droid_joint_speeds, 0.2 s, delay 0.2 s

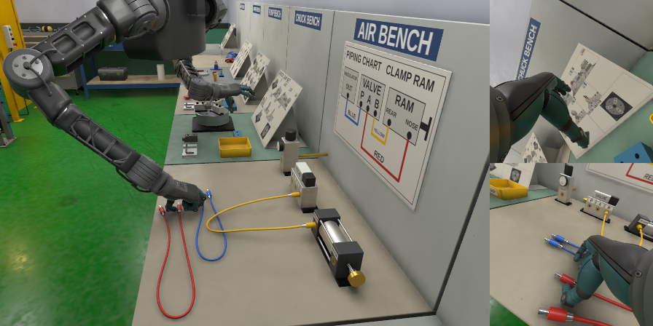R joints -49 58 0 105 104 -31 -60, 224 -348 855, -18 25 -95, 80 60 0, 35, tips 16 11 113, 16 80 111, 6 43 74, -10 40 66. L joints -53 24 -41 132 84 92 -102, 171 259 1023, 25 65 -71, -75 -34 -57, 96, tips 15 12 123, 21 -106 124, 4 -106 125, -13 -107 122. Torso joints 536. Base. Camera 710 -1111 1445, -32 84 -44, 93 36 1

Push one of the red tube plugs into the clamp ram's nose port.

[-0.01, -0.05, 0.01, -0.03, 0.01, 0.01, -0.05, 0.74, 0.003, 0.013, -0.003, 0.003, -0.014, -0.001, 0.000, 0.000, 0.000, 0.000, 0.000, 0.000, 0.00, 0.00, 0.01, 0.00, 0.00, 0.00, 0.00, 0.00, 0.000, 0.000, 0.000, 0.000, 0.000, 0.000, 0.000, 0.000, 0.000, 0.000, 0.000, 0.000, 0.000, 0.000, 0.000, 0.00]
